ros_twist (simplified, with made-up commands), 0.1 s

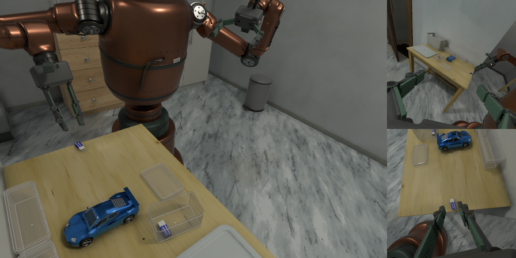R 358 -439 91, 43 7 -90, 14 -99 0, 38. L 470 121 321, 31 -85 -43, -92 -38 9, 138. Camera 1062 -548 527, -61 55 -57, 62 78 9

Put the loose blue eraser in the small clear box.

right_twist: {linear: {x: 0.047, y: 0.003, z: -0.128}, angular: {x: 0.00, y: 0.01, z: 0.02}}
right_gripper: {position: 0.036}
left_twist: {linear: {x: 0.000, y: 0.000, z: 0.000}, angular: {x: 0.00, y: 0.00, z: 0.00}}
left_gripper: {position: 0.138}
